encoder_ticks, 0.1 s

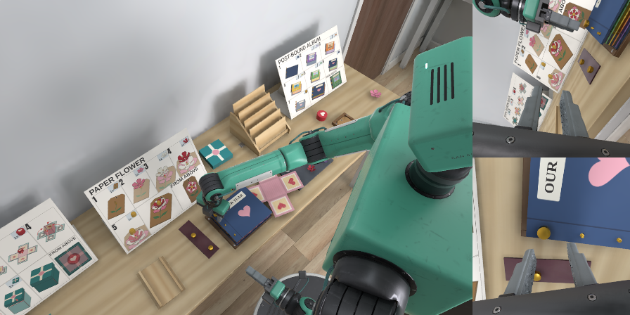R joints 32 13 -60 77 -147 85 142, 534 -44 886, 1 -1 -100, -100 3 -1, 40. L joints -19 24 -57 92 68 57 41, 317 85 919, 99 -16 -3, -5 -15 -99, 23. Torso joints 911. Base. Camera 193 444 2068, 27 -52 -81, -88 -48 1
2417,2190,1366,2919,378,3019,3669,40,1834,2325,1400,3100,2826,2693,2518,23,911,0,0,2048

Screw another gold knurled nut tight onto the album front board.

2452,2195,1295,2917,419,2992,3441,40,1834,2325,1400,3100,2826,2693,2518,23,911,0,0,2048
